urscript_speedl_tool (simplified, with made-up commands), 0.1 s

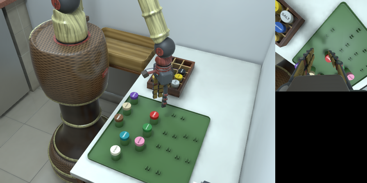R 109 855 912, 0 100 1, 35 0 -94, 56. Camera 1702, 0 66 75, 100 0 0

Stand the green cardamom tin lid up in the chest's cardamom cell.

speedl(in_tool([-0.172, 0.154, -0.001, 0.00, 0.00, 0.00]), a=5)
rq_move(148)
